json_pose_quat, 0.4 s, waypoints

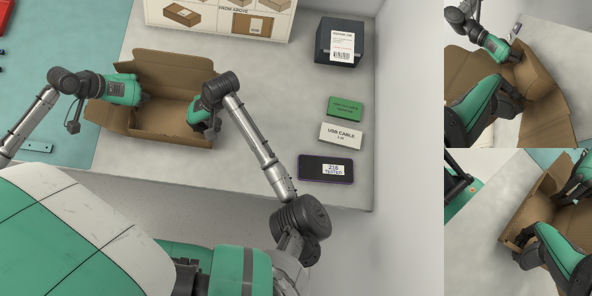R 467 -113 821, 2 -41 -91, 3 91 -41, 6, tips 15 37 122, 22 57 122, 6 59 121, -11 44 57, -22 42 51. L 505 94 845, 34 -9 -93, -3 99 -11, 1, tips 13 -35 125, 23 -49 125, 6 -53 125, -10 -41 57, -22 -42 52. Base. Camera 49 -169 1829, 34 2 -94, 14 -99 3
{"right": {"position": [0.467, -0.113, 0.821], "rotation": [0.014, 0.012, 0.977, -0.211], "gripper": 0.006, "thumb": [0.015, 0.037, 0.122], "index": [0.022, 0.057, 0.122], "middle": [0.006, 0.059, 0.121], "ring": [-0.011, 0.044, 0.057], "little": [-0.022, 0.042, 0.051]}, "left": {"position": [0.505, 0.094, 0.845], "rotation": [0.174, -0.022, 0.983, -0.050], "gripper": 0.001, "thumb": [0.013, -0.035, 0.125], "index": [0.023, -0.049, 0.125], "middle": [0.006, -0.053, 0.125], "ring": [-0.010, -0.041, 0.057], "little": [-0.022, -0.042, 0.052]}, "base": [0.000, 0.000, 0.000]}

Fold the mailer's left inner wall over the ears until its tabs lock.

{"right": {"position": [0.466, -0.113, 0.817], "rotation": [0.012, 0.011, 0.975, -0.221], "gripper": 0.000, "thumb": [0.019, 0.064, 0.110], "index": [0.022, 0.050, 0.119], "middle": [0.006, 0.050, 0.117], "ring": [-0.011, 0.044, 0.056], "little": [-0.021, 0.041, 0.051]}, "left": {"position": [0.499, 0.099, 0.882], "rotation": [0.171, -0.034, 0.983, -0.052], "gripper": 0.031, "thumb": [0.015, -0.021, 0.124], "index": [0.023, -0.069, 0.125], "middle": [0.006, -0.069, 0.125], "ring": [-0.010, -0.040, 0.063], "little": [-0.021, -0.040, 0.055]}}
